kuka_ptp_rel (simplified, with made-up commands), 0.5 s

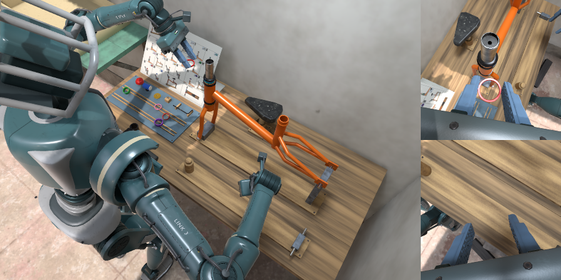R joints 88 107 -105 120 -85 57 -37, 317 -426 198, 26 26 -93, 71 -70 0, 54. L joints 89 23 -66 94 -88 80 -5, 481 -36 427, 16 -53 -83, -97 -23 -4, 34. Torso joints 400. Base. Camera -114 -582 1106, 45 35 -82, 61 -79 0

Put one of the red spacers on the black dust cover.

R: PTP_REL {A1 0.00, A2 -0.01, A3 0.03, A4 0.03, A5 -0.03, A6 0.03, A7 0.06}
L: PTP_REL {A1 5.08, A2 -8.86, A3 -1.02, A4 -9.10, A5 -3.83, A6 -0.74, A7 12.17}
L: GRIP(28.4)
